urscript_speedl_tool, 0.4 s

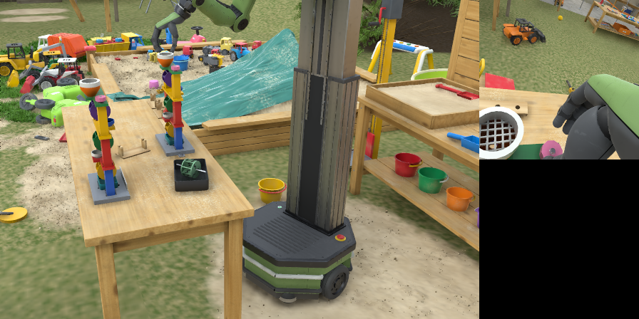R -272 414 1883, -2 98 -18, -99 1 15, 37, tips 15 21 124, 21 73 125, 4 73 125, -13 73 122. Base. Camera 776, 1 42 91, 100 -1 0

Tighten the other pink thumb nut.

speedl(in_tool([0.005, 0.000, -0.023, 0.00, 0.00, 0.00]), a=5)
rq_move(156)
set_thumb([0.000, 0.000, 0.000])
set_index([0.000, 0.000, 0.000])
set_middle([0.000, 0.000, 0.000])
set_ring([0.000, 0.000, 0.000])
set_base([0.000, 0.000, 0.000])
